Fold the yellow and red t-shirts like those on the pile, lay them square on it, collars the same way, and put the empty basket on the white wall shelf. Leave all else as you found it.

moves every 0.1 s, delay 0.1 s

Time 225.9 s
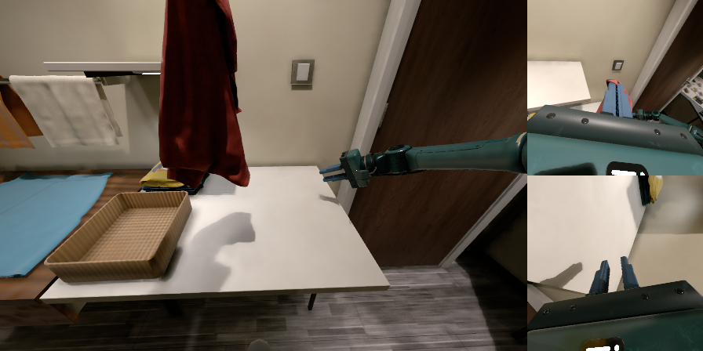C532 R549582384430552550451415519022e602523290 L472453337540521589591500459002e401498280 E499531

hold
hold
hold
hold
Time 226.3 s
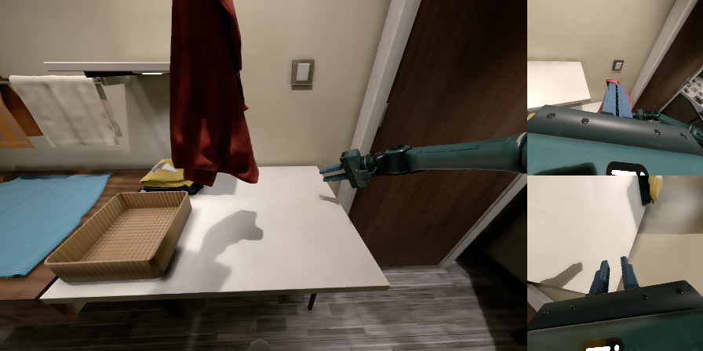C532 R549582384430552550451415519022e602523290 L472453337540521589591500459002e401498280 E499531

hold
hold
hold
hold
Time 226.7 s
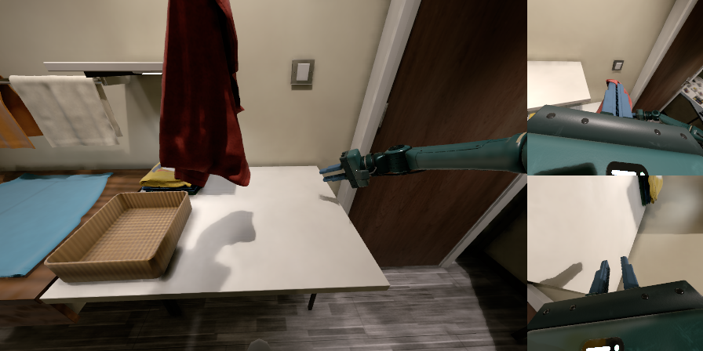C532 R549582384430552550451415519022e602523290 L472453337540521589591500459002e401498280 E499531

hold
hold
hold
hold
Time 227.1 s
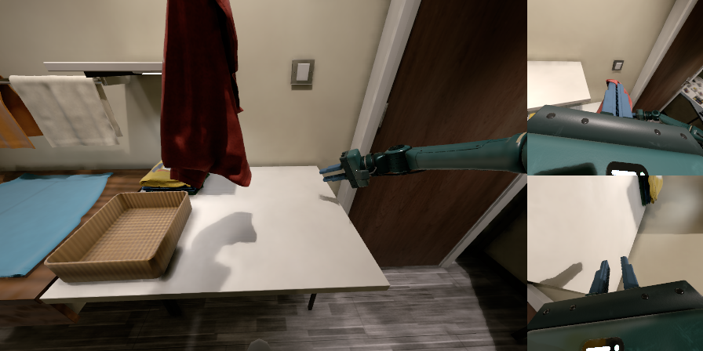C532 R549582384430552550451415519022e602523290 L472453337540521589591500459002e401498280 E499531

hold
hold
hold
hold
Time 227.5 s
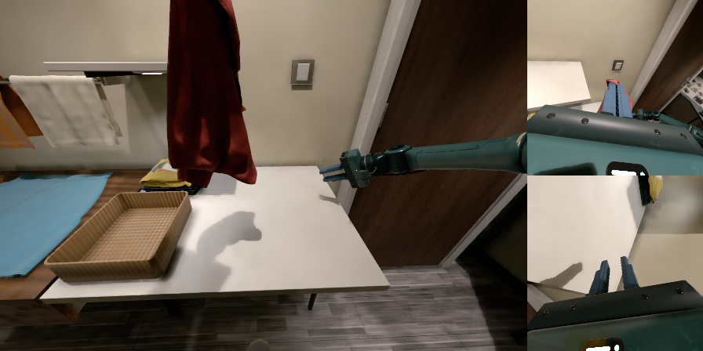C532 R549582384430552550451415519022e602523290 L472453337540521589591500459002e401498280 E499531

hold
hold
hold
hold
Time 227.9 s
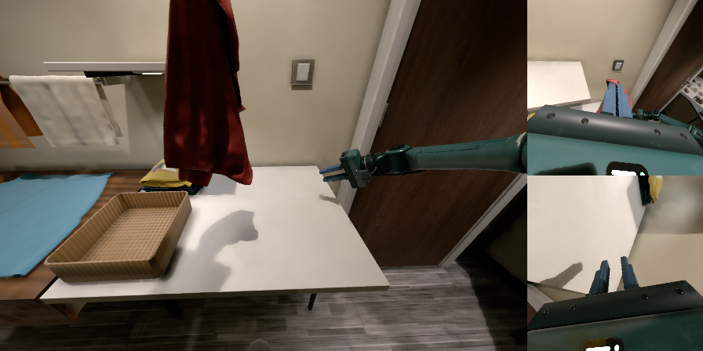C532 R549582384430552550451415519022e602523290 L472453337540521589591500459002e401498280 E499531

hold
hold
hold
hold
